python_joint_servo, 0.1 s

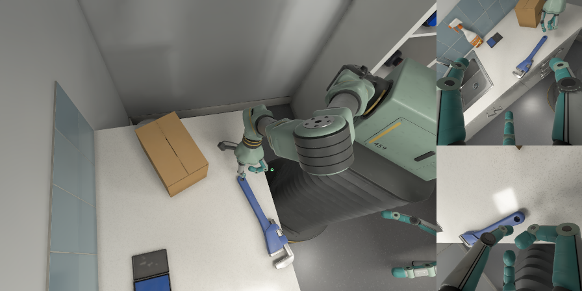R joints 118 1 133 141 88 75 -154, 339 -340 79, 31 20 -93, -95 15 -29, 9, tips 0 0 147, 16 9 108, -16 10 108. L joints 83 39 -47 138 -124 96 -82, 403 38 338, 38 -66 -65, -87 -49 0, 142, tips 0 82 147, 71 -41 147, -71 -41 147. Torso joints 445. Camera 664 -339 909, -40 -15 -91, -54 84 10
right.servo_j([2.058, 0.022, 2.320, 2.452, 1.541, 1.306, -2.693])
right.gripper.move(0.009)
right.move_thumb(0.000, 0.000, 0.147)
right.move_index(0.016, 0.009, 0.108)
right.move_middle(-0.016, 0.010, 0.108)
left.servo_j([1.446, 0.680, -0.815, 2.400, -2.172, 1.684, -1.440])
left.gripper.move(0.142)
left.move_thumb(0.000, 0.082, 0.147)
left.move_index(0.071, -0.041, 0.147)
left.move_middle(-0.071, -0.041, 0.147)
torso.move(0.445)

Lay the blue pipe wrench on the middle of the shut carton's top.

right.servo_j([2.022, 0.029, 2.342, 2.446, 1.576, 1.319, -2.721])
right.move_index(0.016, 0.009, 0.109)
left.servo_j([1.445, 0.680, -0.815, 2.399, -2.172, 1.683, -1.441])
